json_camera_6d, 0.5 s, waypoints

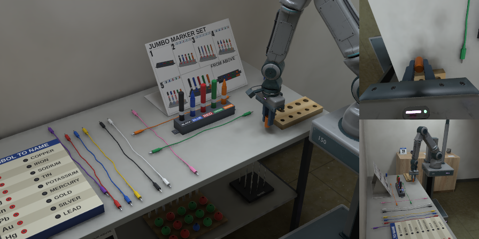R 331 3 1727, 3 82 57, -48 -49 72, 20. Base. Camera 1055, -2 -82 -58
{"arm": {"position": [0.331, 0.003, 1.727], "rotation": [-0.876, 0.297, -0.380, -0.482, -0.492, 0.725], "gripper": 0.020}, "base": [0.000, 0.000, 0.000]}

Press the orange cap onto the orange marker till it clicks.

{"arm": {"position": [0.251, -0.114, 1.730], "rotation": [-0.964, 0.168, -0.204, -0.263, -0.544, 0.797], "gripper": 0.000}, "base": [0.000, 0.000, 0.000]}
